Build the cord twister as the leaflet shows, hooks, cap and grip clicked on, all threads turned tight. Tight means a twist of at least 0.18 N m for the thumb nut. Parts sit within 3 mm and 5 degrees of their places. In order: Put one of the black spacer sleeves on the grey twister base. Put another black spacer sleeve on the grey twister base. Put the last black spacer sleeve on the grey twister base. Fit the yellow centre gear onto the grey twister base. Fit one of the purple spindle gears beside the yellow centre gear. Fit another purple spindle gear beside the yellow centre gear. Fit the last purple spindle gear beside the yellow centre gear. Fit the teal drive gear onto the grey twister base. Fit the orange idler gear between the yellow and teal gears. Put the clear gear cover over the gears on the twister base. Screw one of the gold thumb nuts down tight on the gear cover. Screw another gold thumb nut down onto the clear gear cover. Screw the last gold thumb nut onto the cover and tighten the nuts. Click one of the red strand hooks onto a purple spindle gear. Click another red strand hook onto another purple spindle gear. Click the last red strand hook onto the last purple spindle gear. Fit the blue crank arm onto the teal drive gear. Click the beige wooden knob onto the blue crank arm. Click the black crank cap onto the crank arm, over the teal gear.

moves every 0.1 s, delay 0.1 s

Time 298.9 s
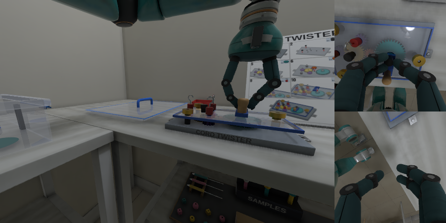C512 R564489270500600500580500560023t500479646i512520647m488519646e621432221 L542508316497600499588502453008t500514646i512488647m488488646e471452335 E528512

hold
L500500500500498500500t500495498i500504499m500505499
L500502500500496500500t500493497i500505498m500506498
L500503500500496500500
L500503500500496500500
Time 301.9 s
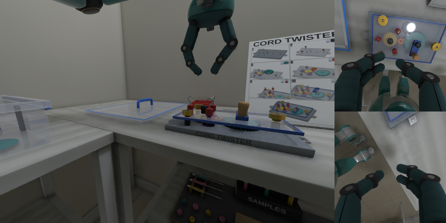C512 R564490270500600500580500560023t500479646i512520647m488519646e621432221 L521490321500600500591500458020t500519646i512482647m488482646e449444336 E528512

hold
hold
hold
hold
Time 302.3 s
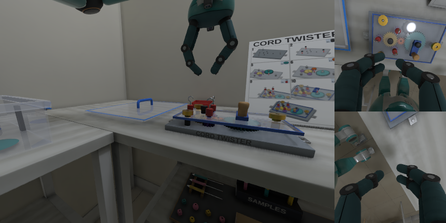C512 R564490270500600500580500560023t500479646i512520647m488519646e621432221 L521490321500600500591500458020t500519646i512482647m488482646e449444336 E528512

hold
hold
hold
hold
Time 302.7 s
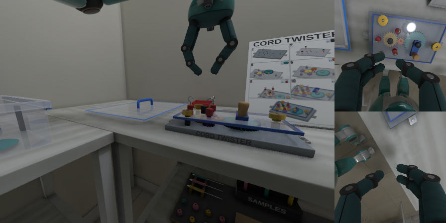C512 R564490270500600500580500560023t500479646i512520647m488519646e621432221 L521490321500600500591500458020t500519646i512482647m488482646e449444336 E528512

done
